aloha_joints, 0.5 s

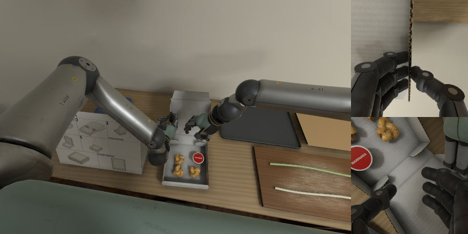R joints 85 36 -103 114 -53 -9 102, 467 -26 163, 9 39 -91, 46 80 39, 36, tips 0 -28 145, 23 25 146, 0 26 147, -23 25 147. L joints 84 17 -137 116 -36 -97 79, 535 102 153, 95 0 -31, 2 100 3, 0, tips 0 8 144, 23 -8 146, 0 -6 147, -23 -5 146. Torso joints 931. Base. Head 9 54. Camera 127 9 748, 57 9 -82, 15 -99 0
[1.460, 0.296, -2.396, 2.029, -0.631, -1.699, 1.376, 0.00, 0.000, 0.008, 0.144, 0.023, -0.008, 0.146, 0.000, -0.006, 0.147, -0.023, -0.005, 0.146, 1.489, 0.623, -1.797, 1.989, -0.924, -0.162, 1.780, 0.29, 0.000, -0.028, 0.145, 0.023, 0.025, 0.146, 0.000, 0.026, 0.147, -0.023, 0.025, 0.147, 0.931, 0.000, 0.000, 0.000, 0.150, 0.950]

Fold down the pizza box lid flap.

[1.461, 0.304, -2.387, 2.038, -0.633, -1.702, 1.367, 0.00, 0.000, -0.018, 0.128, 0.023, 0.009, 0.138, 0.000, 0.013, 0.137, -0.023, 0.012, 0.138, 1.559, 0.625, -1.651, 1.783, -1.021, 0.133, 2.181, 0.29, 0.000, -0.028, 0.145, 0.023, 0.025, 0.146, 0.000, 0.026, 0.146, -0.023, 0.026, 0.147, 0.927, 0.000, 0.000, 0.000, 0.150, 0.950]
